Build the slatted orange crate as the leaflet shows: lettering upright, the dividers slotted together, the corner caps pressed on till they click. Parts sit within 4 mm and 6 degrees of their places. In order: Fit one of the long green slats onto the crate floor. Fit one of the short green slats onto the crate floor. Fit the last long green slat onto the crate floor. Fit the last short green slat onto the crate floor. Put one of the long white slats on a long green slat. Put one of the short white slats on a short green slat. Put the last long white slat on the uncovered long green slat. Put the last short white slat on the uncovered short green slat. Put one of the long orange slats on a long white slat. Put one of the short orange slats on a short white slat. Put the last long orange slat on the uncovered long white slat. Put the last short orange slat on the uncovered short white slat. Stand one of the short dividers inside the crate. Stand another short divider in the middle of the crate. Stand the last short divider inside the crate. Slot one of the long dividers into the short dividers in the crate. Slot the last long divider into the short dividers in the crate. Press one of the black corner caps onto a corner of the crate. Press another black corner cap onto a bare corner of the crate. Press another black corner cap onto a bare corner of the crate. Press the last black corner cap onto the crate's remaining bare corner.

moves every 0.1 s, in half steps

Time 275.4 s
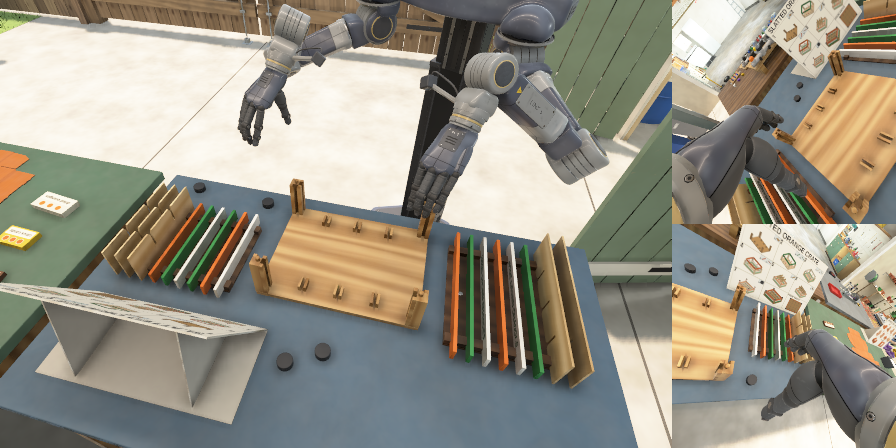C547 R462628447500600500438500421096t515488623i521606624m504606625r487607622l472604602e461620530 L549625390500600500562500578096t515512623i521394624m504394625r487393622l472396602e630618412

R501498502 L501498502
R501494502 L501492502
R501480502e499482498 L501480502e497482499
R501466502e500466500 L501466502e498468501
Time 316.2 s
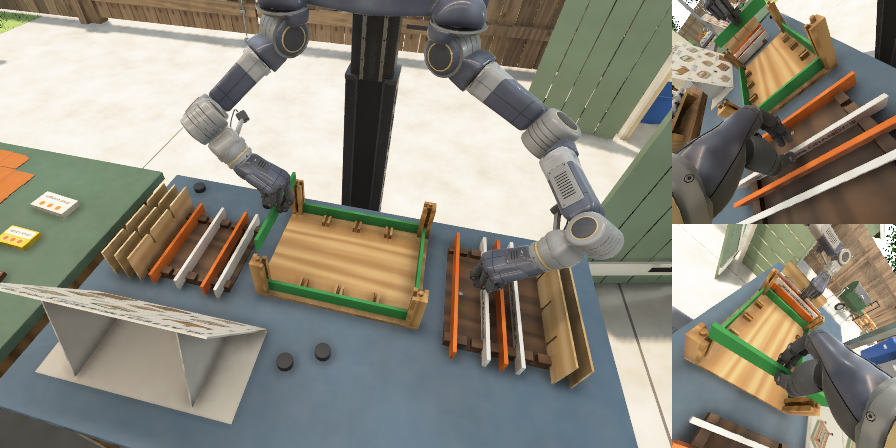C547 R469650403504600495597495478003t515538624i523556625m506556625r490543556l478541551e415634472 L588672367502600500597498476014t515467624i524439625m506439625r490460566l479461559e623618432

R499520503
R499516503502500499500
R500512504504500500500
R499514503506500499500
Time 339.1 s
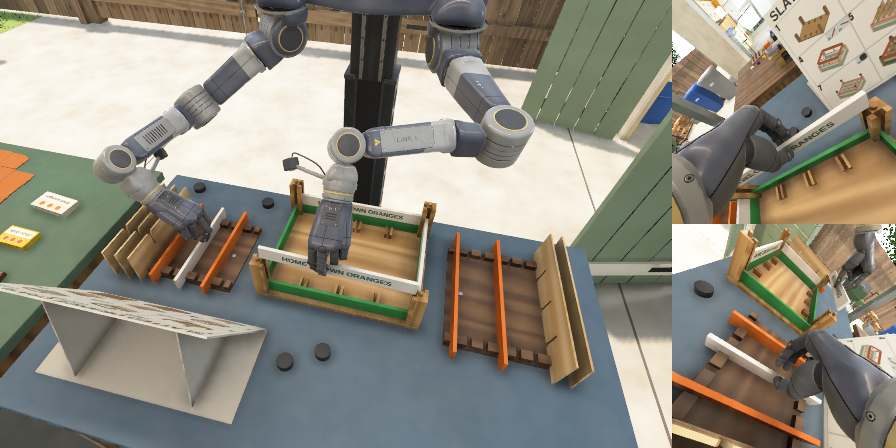C547 R417672400506600498597494476014t515532624i523561625m506562625r490541566l478539560e409629477 L495652363498600492522508597003t515462624i524444625m506444625r490458556l478458551e582600403

L503516501501500497500
L503514501
L501514502498500496500
L501514502496500493500
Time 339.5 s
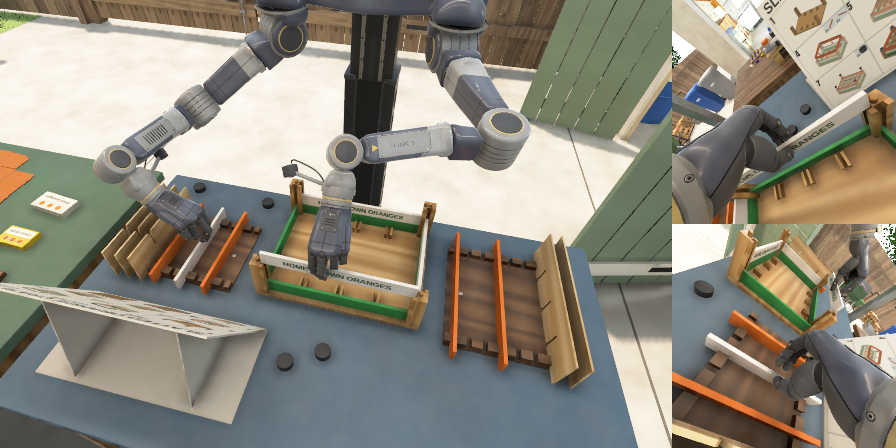C547 R417672400506600498597494476014t515532624i523561625m506562625r490541566l478539560e409629477 L496655363501600491522508597003t515462624i524444625m506444625r490458556l478458551e581602403

L499510503t501481492r500499499
L501502502
hold
hold
R504508503 L502520504
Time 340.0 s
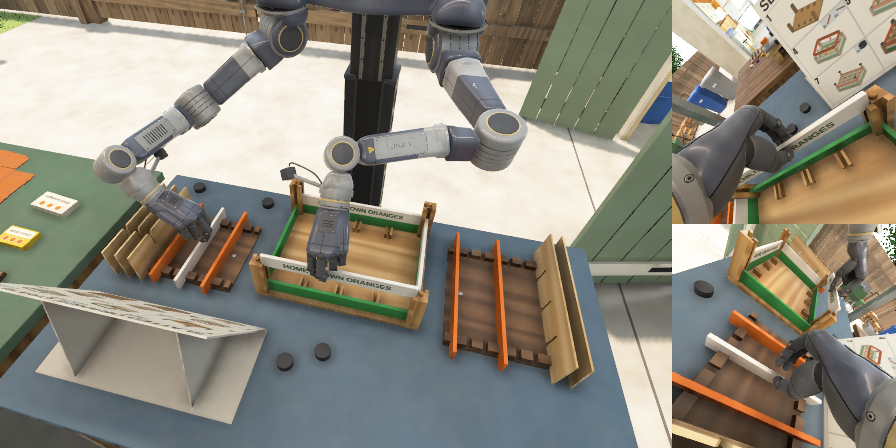C547 R417672400506600498597494476014t515532624i523561625m506562625r490541566l478539560e409629477 L496656363503600491523508597003t515462624i524444625m506444625r490457556l478458550e579602403

R505520504 L502544504
R504524503 L501554502e496524505
R503522501 L504552503e496522505
R503522501 L504540503e496522505
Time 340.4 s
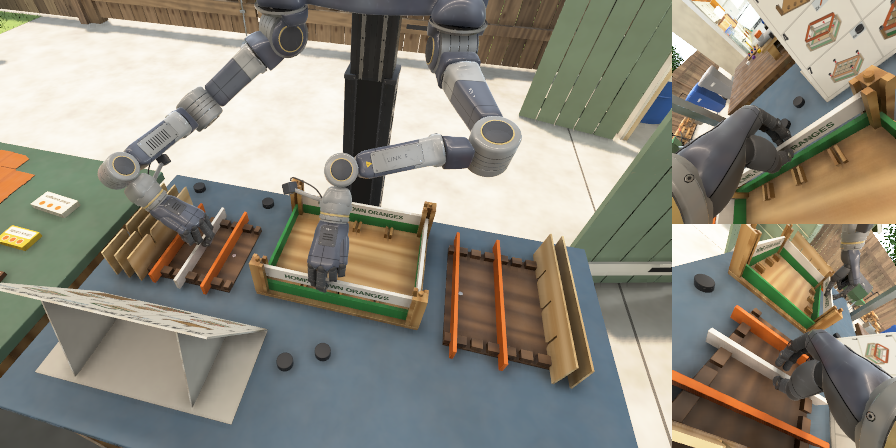C547 R418677401506600498597494476014t515532624i523561625m506562625r490541566l478539560e410631477 L496667363503600491523508597003t515462624i524444625m506444625r490457556l478458550e579608404

R502520504t500505500i500496500m500496500 L502530504t501485495i498508498m500507497e497516504
R502512504 L501514502t500495498i499503499m500502499
R501504502500500500500t500505500i500495500m500495500 Lt500501500i500499500m500499500
R503500501t500505500i500495500m500495500 Lt500502500i500498500m500498500
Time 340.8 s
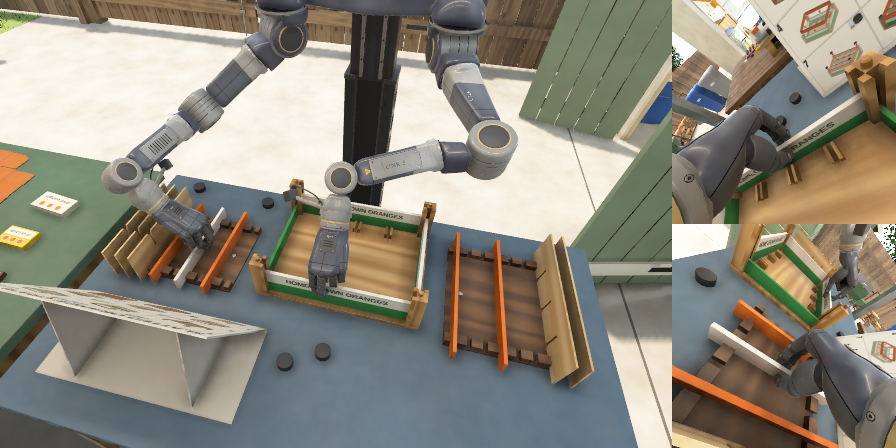C547 R418681401506600498597494476007t515536625i524558626m506558625r490541566l478539560e411632477 L496671363503600491522509597005t515463624i524444625m506443625r490457556l478458550e578609404

Rt500500499i500499500m500498500 L502500504501500502500t500503500i500497500m500497500
Rt501507497i499497498m500498498l501500499 Lt500504500i500496500m500496500
Rt502515494i499494497m499495497r500500497l501500497 L503492501t500504500i500495500m500495500r500501504l500502504
Rt502521492i498491496m499492496 L502464499503500501500m500497500l500501503
